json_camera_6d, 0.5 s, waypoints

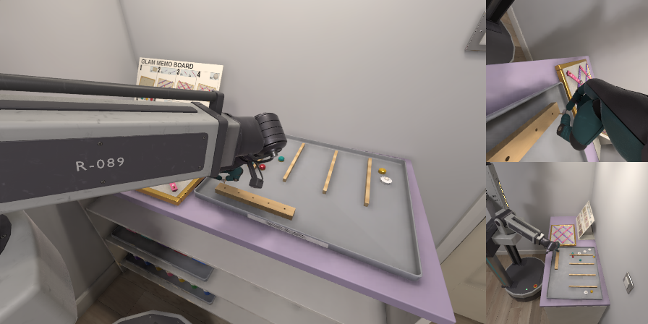R -53 48 627, 6 48 88, -99 -6 10, 0, tips 18 35 104, 19 59 104, 7 34 78, -8 30 71, -18 31 63. Base. Camera 458, -1 -81 -58
{"arm": {"position": [-0.053, 0.048, 0.627], "rotation": [-0.096, 0.875, -0.475, -0.994, -0.057, 0.095], "gripper": 0.000, "thumb": [0.018, 0.035, 0.104], "index": [0.019, 0.059, 0.104], "middle": [0.007, 0.034, 0.078], "ring": [-0.008, 0.030, 0.071], "little": [-0.018, 0.031, 0.063]}, "base": [0.000, 0.000, 0.000]}

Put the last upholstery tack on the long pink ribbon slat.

{"arm": {"position": [-0.200, -0.045, 0.727], "rotation": [0.195, 0.853, -0.484, -0.977, 0.128, -0.168], "gripper": 0.000, "thumb": [0.018, 0.036, 0.102], "index": [0.019, 0.055, 0.102], "middle": [0.007, 0.034, 0.078], "ring": [-0.009, 0.029, 0.070], "little": [-0.017, 0.032, 0.065]}, "base": [0.000, 0.000, 0.000]}
